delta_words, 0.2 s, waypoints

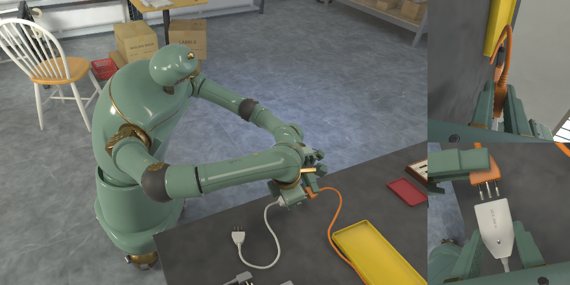R 201 675 566, 22 94 26, 31 19 -93, 37. L 282 679 597, 19 20 -96, 6 -98 -19, 13. Camera 741, 0 64 77, 100 0 0

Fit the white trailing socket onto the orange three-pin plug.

R right 0 close 37 L left 3 near 2 close 13
